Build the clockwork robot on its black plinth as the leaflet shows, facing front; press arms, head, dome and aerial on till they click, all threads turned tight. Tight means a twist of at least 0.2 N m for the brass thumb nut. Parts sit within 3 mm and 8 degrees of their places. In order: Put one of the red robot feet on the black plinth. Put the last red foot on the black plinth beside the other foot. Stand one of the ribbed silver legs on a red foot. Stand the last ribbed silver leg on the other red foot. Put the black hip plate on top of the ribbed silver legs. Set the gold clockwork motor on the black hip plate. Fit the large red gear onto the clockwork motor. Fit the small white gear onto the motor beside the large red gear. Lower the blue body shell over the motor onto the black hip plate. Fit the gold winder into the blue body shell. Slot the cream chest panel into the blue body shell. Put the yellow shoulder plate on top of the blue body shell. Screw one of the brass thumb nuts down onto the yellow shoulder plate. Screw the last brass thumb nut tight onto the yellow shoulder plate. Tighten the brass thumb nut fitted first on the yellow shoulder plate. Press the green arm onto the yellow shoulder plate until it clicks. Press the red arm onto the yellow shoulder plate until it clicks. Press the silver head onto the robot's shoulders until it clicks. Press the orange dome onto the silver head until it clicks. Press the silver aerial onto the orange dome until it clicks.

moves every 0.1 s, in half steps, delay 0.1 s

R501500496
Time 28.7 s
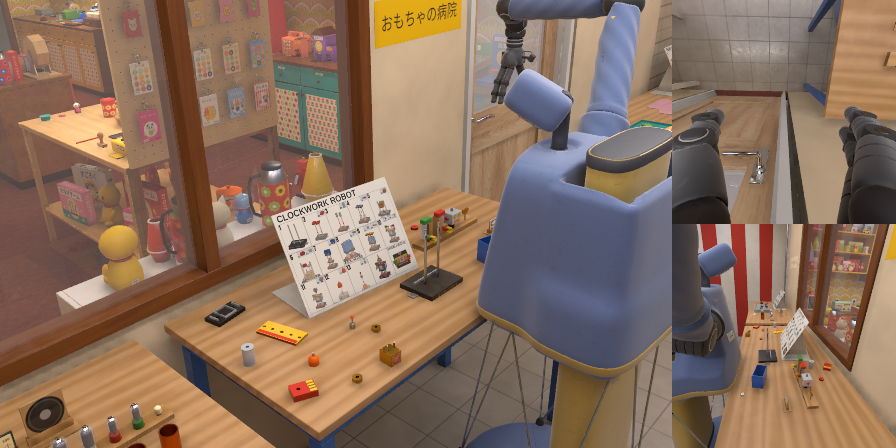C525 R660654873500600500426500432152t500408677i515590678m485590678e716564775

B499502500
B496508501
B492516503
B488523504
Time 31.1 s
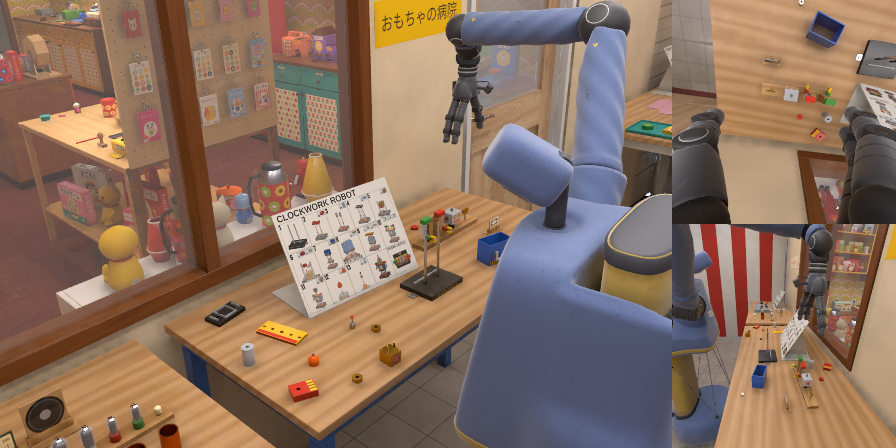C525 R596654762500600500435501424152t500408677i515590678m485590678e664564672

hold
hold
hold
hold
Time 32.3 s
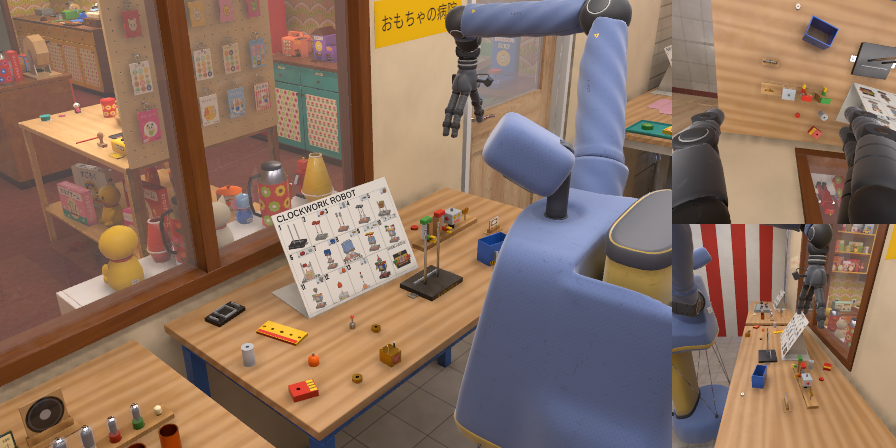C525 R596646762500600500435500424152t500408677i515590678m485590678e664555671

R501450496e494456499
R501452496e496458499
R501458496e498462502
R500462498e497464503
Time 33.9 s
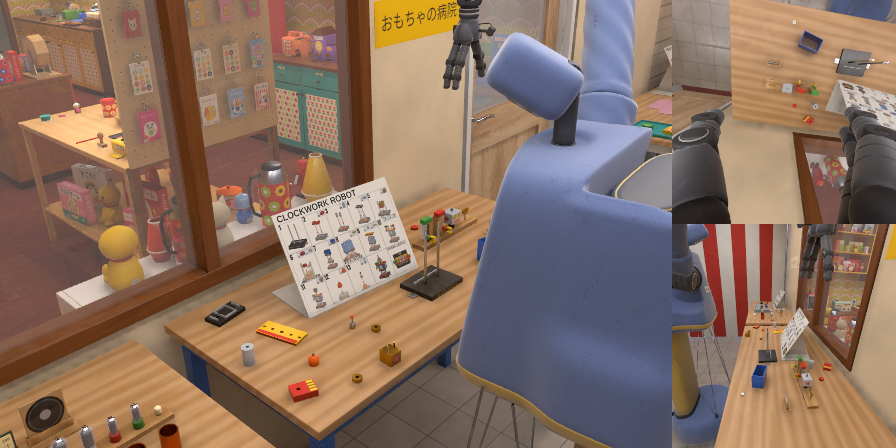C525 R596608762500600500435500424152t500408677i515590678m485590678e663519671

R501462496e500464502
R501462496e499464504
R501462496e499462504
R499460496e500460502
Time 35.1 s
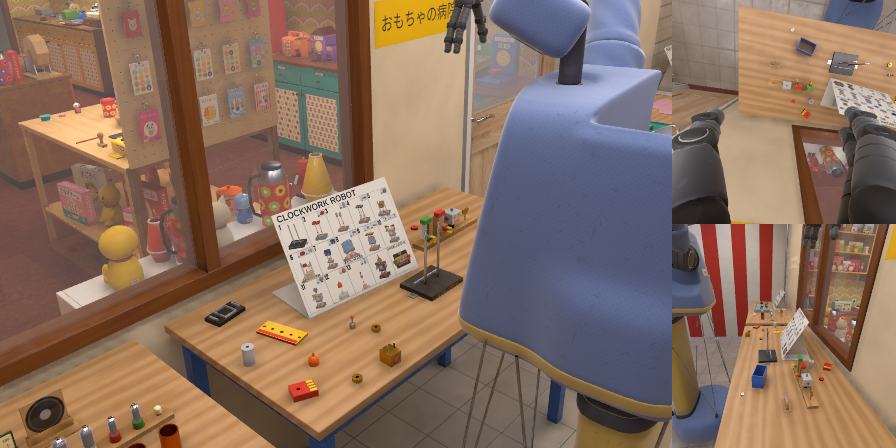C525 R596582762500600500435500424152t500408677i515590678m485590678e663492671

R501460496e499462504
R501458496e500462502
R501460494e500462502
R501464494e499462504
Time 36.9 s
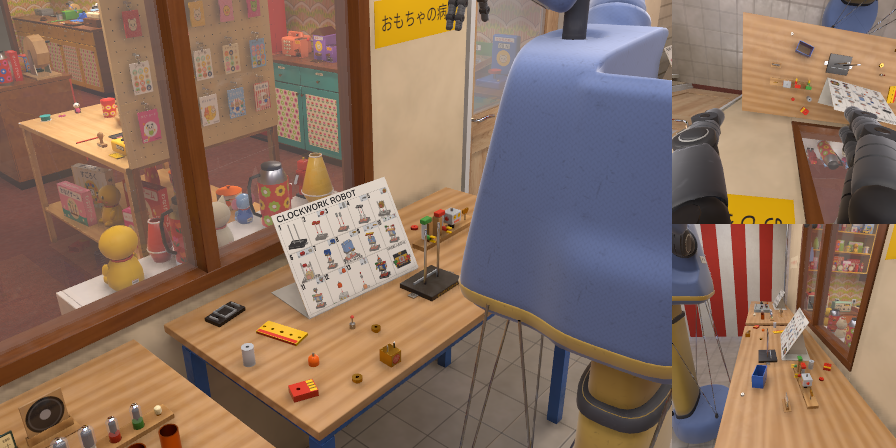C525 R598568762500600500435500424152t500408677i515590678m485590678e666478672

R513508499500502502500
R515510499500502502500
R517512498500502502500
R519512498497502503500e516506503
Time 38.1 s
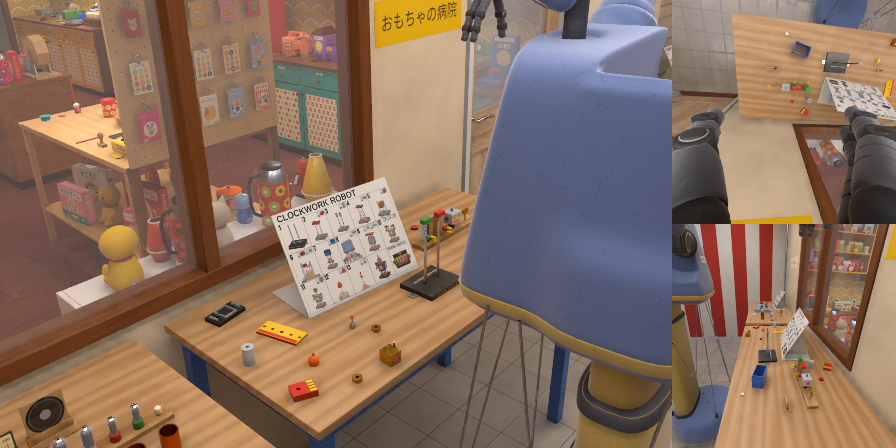C525 R612580764491599495431490429152t500408677i515590678m485590678e682486674

R527536498497504505500
R528538496497504505500e536528506
R526540493496504507500e538528504
R526542491496504507500
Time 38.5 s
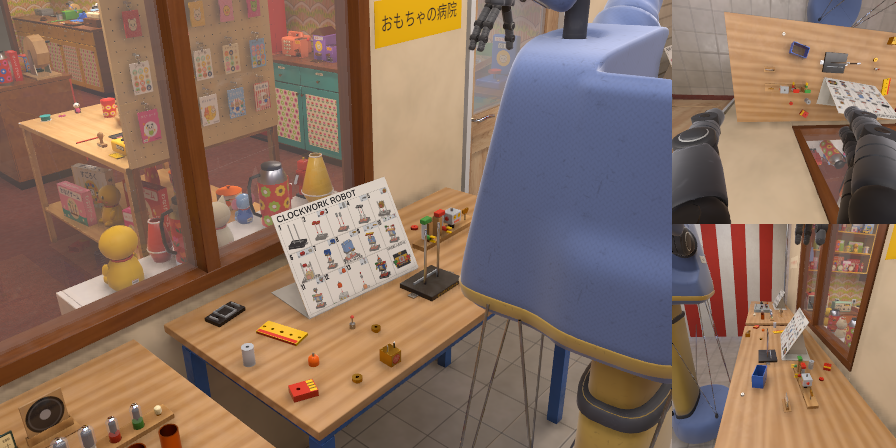C525 R618589763486599492429485431152t500408677i515590678m485590678e691493675

R524546491496504507500
R523550491494504507500
R519554490494504507500e535540510
R515556487494502509500e535540508
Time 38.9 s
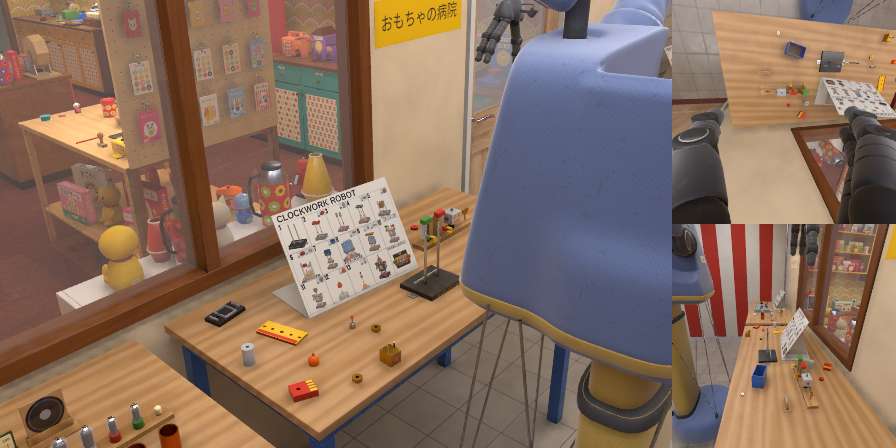C525 R623599762481598489428479434152t500408677i515590678m485590678e698500677

R514556485494502509500e537546508
R512558482494504509500e539550510
R506562481494502509500e537552510
R502564480494502511500e534556512
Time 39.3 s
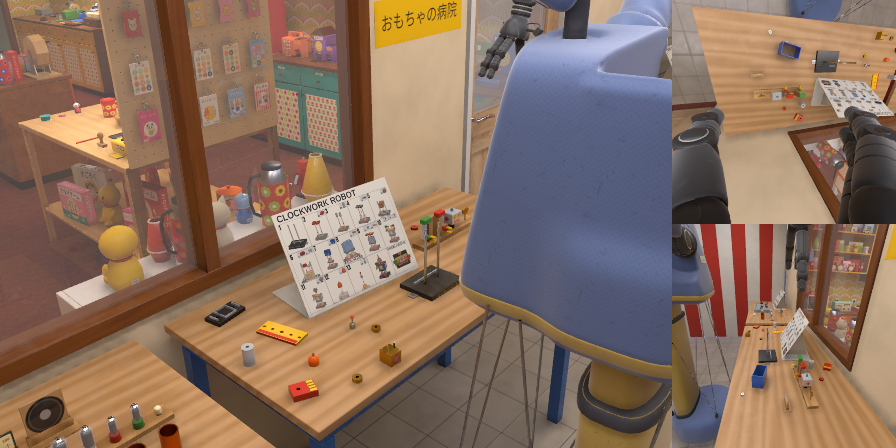C525 R625614759473595485429470437152t500408677i515590678m485590678e708512679

R499566477492502510500
R494566472492502510500
R488568471492500510500
R484566470491500512500
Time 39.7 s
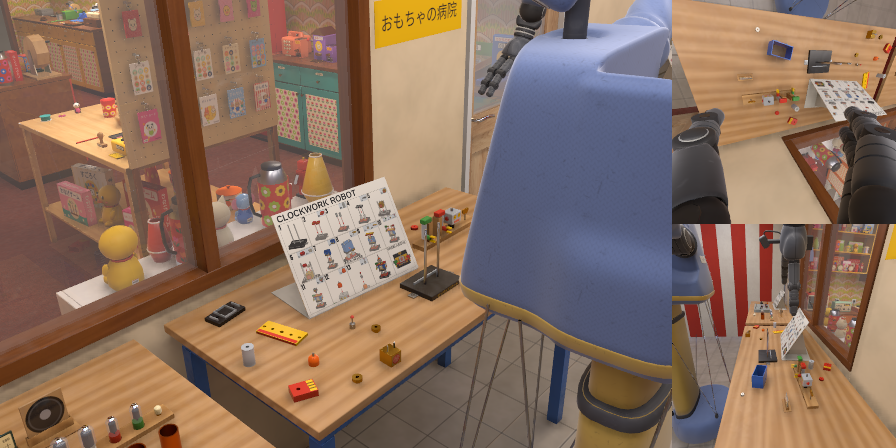C525 R624629754465591479431460440152t500408677i515590678m485590678e716526681

R481566467493500513500
R479562467494500511500
R479556467494498509500e518562510
R476550468494498509500e516560510
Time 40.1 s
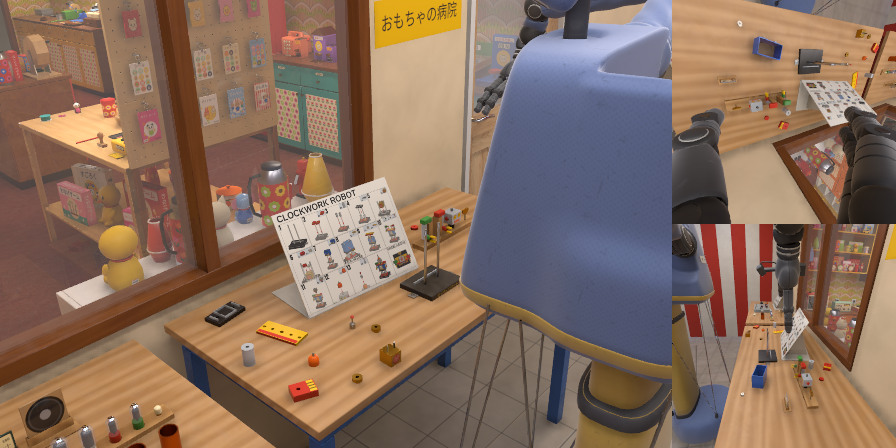C525 R619643747458587473435451442152t500408677i515590678m485590678e721540683

R475542472496498509500e515556507
R479536475496498507500e511548506
R481530475496496507500e509544506
R481526475498496508500e507542504
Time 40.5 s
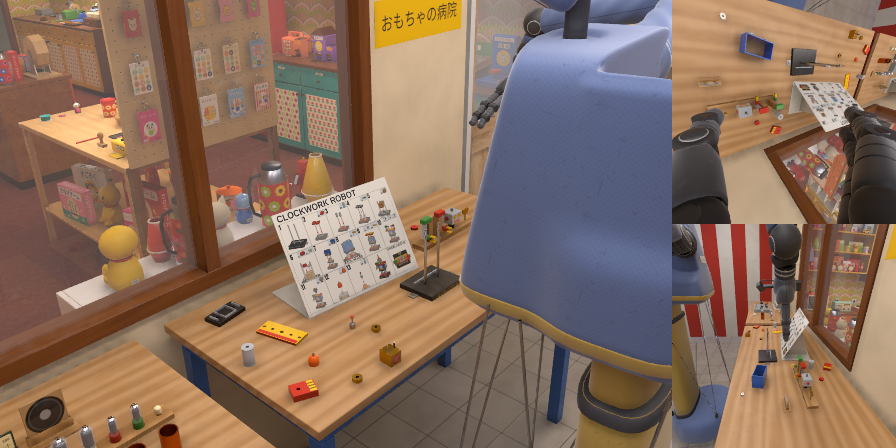C525 R615651743454583470439446443152t500408677i515590678m485590678e723549684

R482524478499496506500e507538504
R482522480499496506500e505538505
R480520481501496506500e505536503
R480518481501494504500e501534506
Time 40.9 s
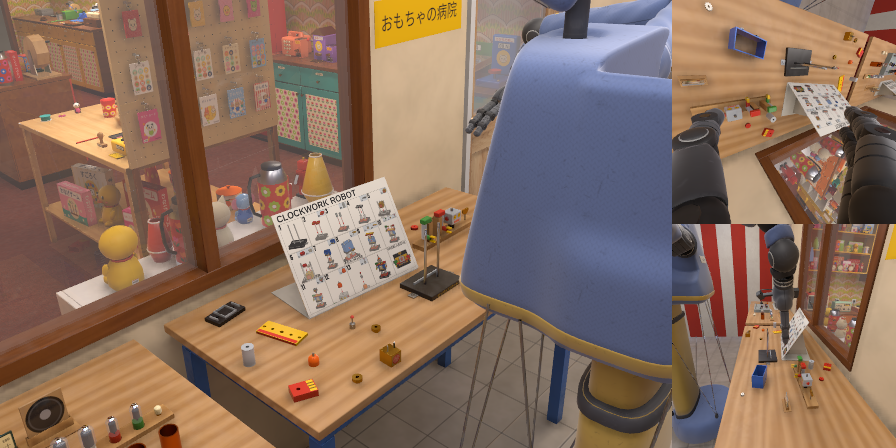C525 R610656738450580468444442441152t500408677i515590678m485590678e725560685

R478516479499494504500e496536509
R476516478499494504500e496534509
R472516478501494506500e494532507
R470516477501494506500e496532507
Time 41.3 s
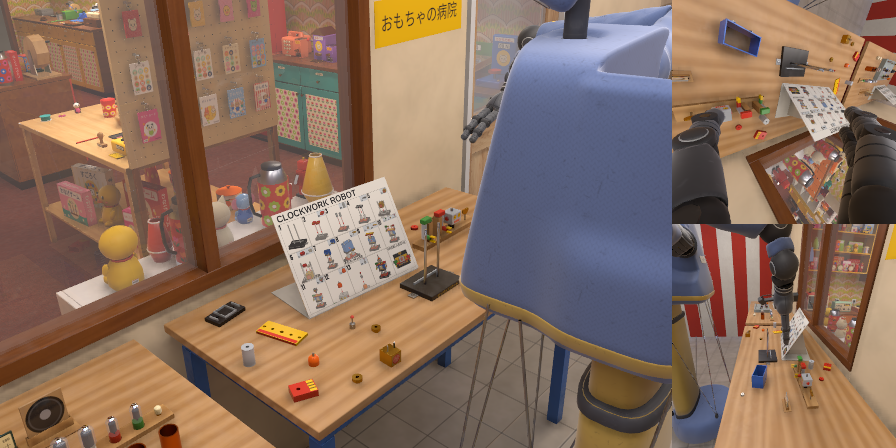C525 R605660735449579465448440439152t500408677i515590678m485590678e725565687

R470514479501492504500e491532512
R468512479501492504500e485528513
R466512478501492504500e489530514
R464510478503492505500e487528512
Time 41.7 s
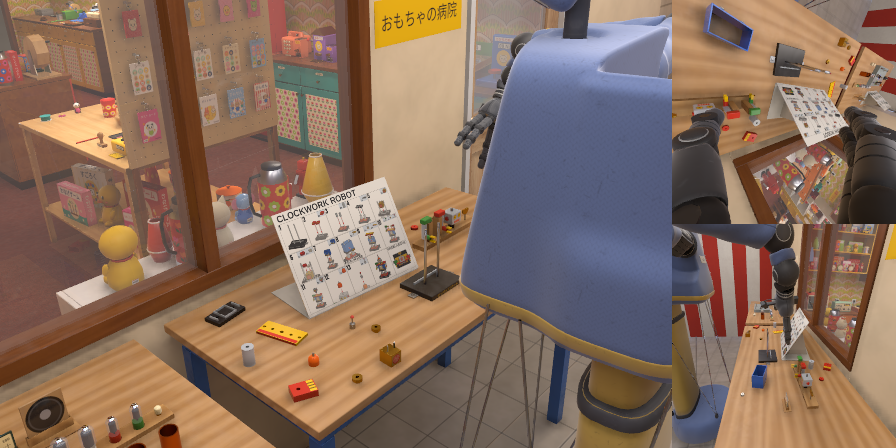C525 R597663730448577462455438435152t500408677i515590678m485590678e722574690

R464510476503492505500e483526511
R464508476501490504500
R462504477501490504500
R462508475501492504500
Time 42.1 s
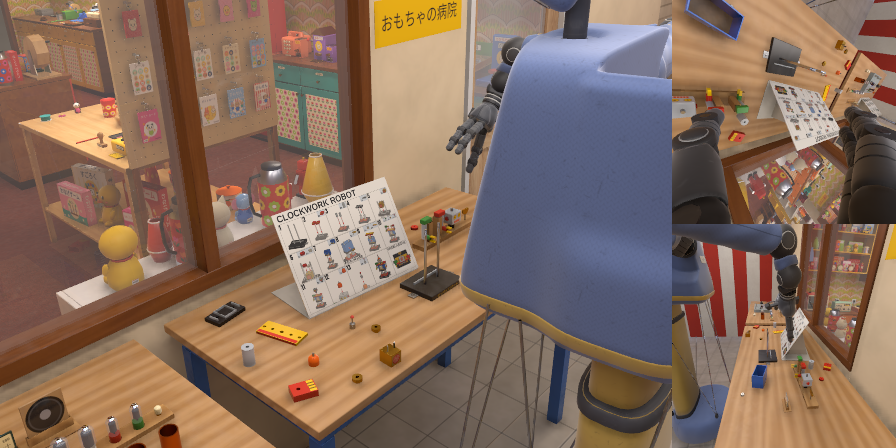C525 R589665725449576460462438432152t500408677i515590678m485590678e718579693

R460504475503490505500
R462500477505490505500
R460500477503490503500
R460500475503490503500
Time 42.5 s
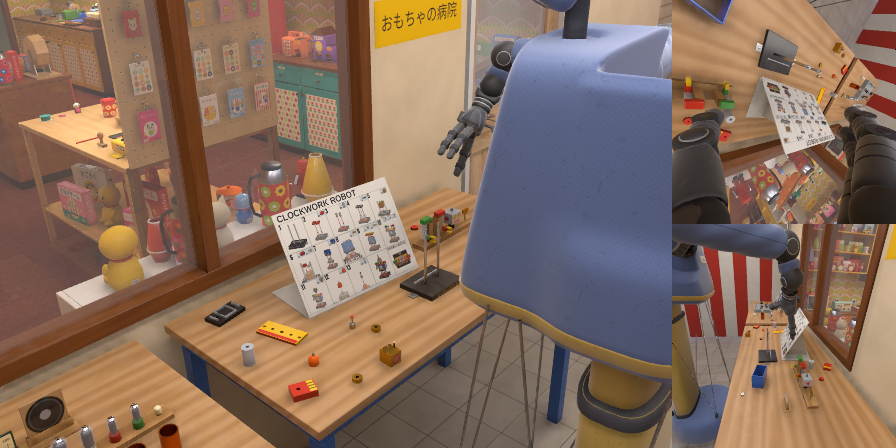C525 R581666721449575458468438428152t500408677i515590678m485590678e715582695

R462500477503490503500
R464496478505490503500
R462494477505488503500e473502519
R462494477505488503500
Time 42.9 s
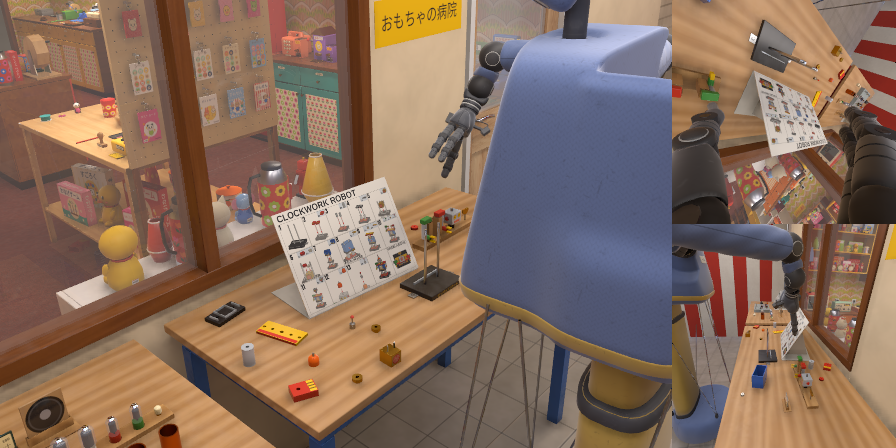C525 R572666717451576456476440423152t500408677i515590678m485590678e708587700

R456492474505486503500e467484521
R456492474506486501500e462484523
R455488474508486502500e462484523
R453486471510484502500e460486524
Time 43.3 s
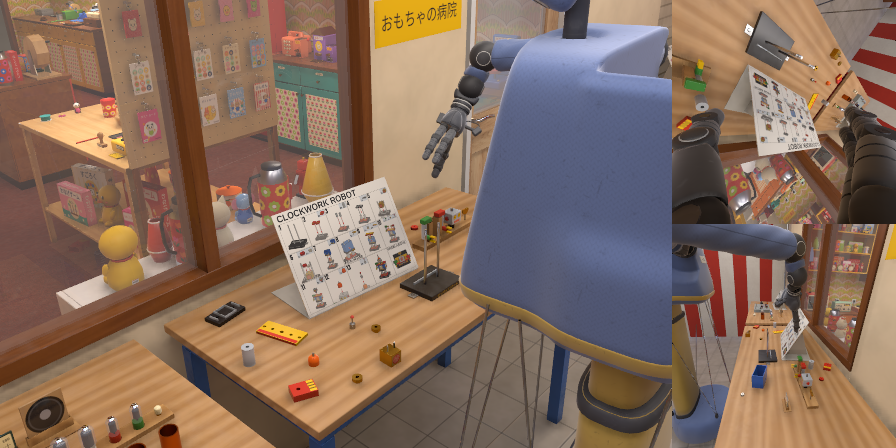C525 R565665713453576455483442420152t500408677i515590678m485590678e703586703

R453482471510484502500e458488522
R456482474510486502500e463484521
R467488481508488502500e469486518
R473488484508490502500e474492515
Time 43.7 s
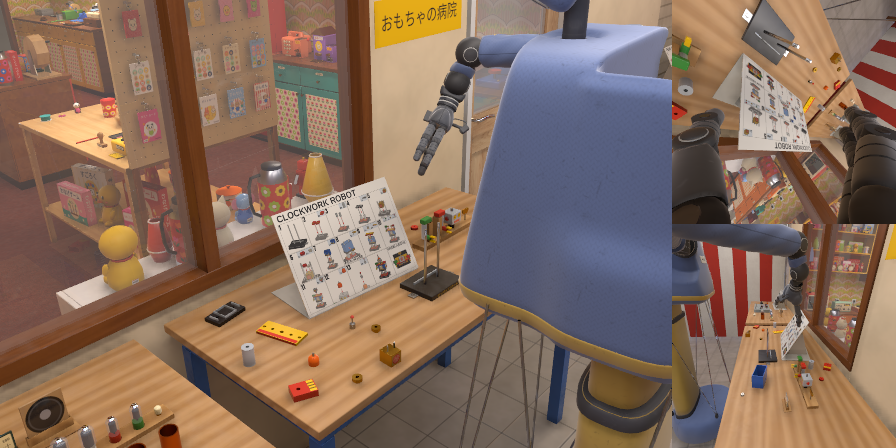C525 R556662708457578455492447415152t500408677i515590678m485590678e695583707

R475488484508490500500e472490514
R477488483508490500500e475484513
R481488486508490500500e477482511
R484490488508490500500e479484512
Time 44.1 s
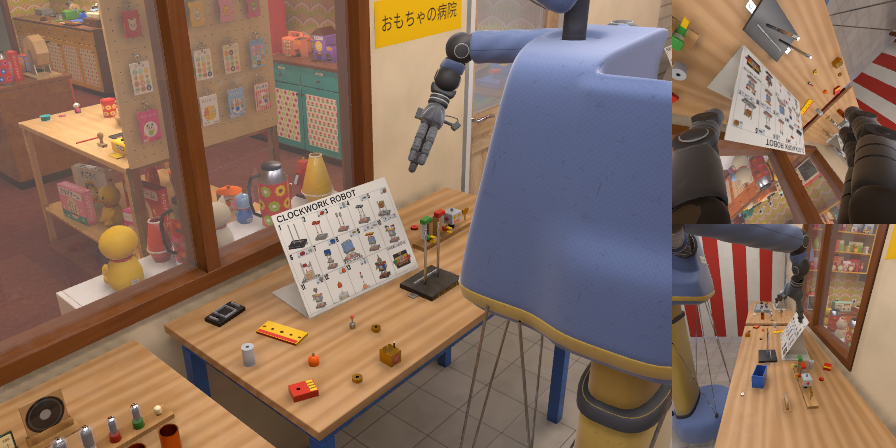C525 R551659706460581457498452412152t500408677i515590678m485590678e690581710

R488492491509492498500e479486510
R489490495511492498500e482480508
R493492496511490498500e484480509
R498494500511492498500e485480503
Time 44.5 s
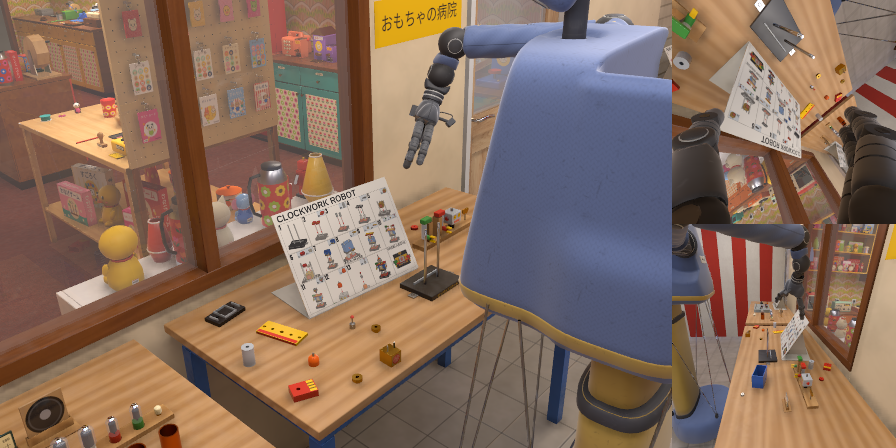C525 R549657705463584460504458409152t500408677i515590678m485590678e685577712

R502496502513492497500
R505496503513492497500e491480502
R507498506511494496500
R508498508511494496500e494480501
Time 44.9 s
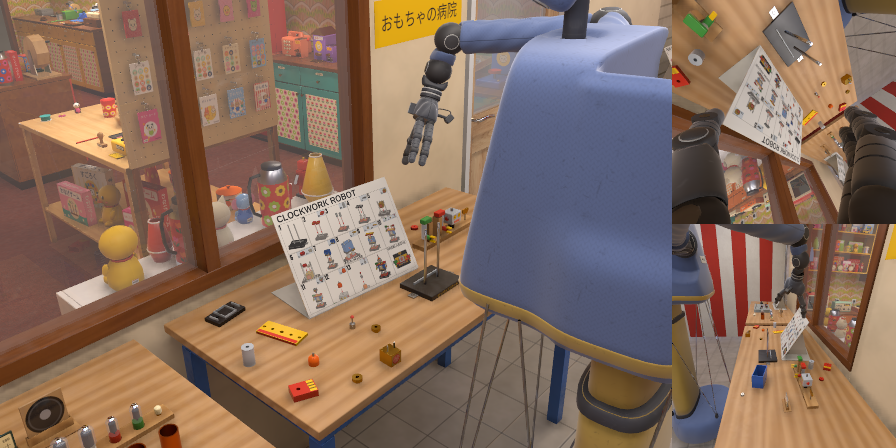C525 R549657707467588465509466406152t500408677i515590678m485590678e683573712

R510498510513492497500e492478500
R512498511513492497500e498480500
R514500511511494494500e494482501
R516500512511494494500e498480500
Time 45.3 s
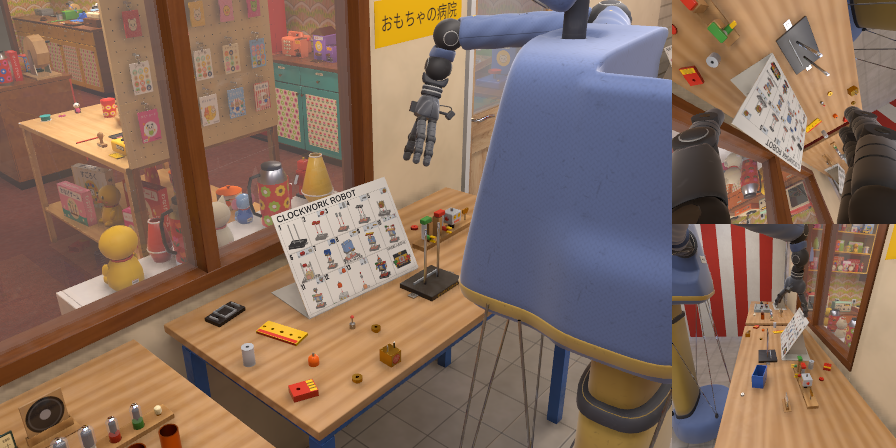C525 R552657710472592472514475404152t500408677i515590678m485590678e681568713

R515498514511494496500e500482498
R516498512511494496500e500486498
R516498512511496494500e496486499
R516498512511496494500e496488499
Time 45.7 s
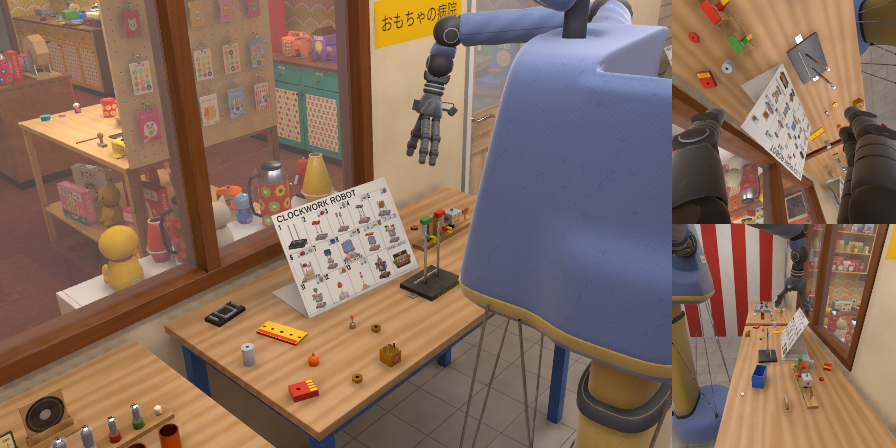C525 R556657714476595479517483403152t500408677i515590678m485590678e682564712

R514496511509494496500e500484498
R516498512509494496500e498484498
R514496511509496496500e498484498
R514496509509496496500e498486498
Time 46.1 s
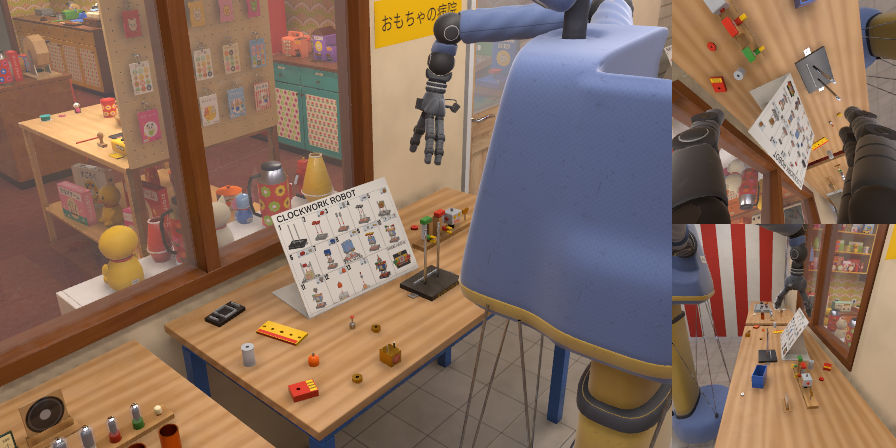C525 R559656717480597484521488403152t500408677i515590678m485590678e682561712

R514496509509496496500e500490498
R512496509507496495500e502488498
R513498507507496495500e502490498
R511496506507496497500e500494498
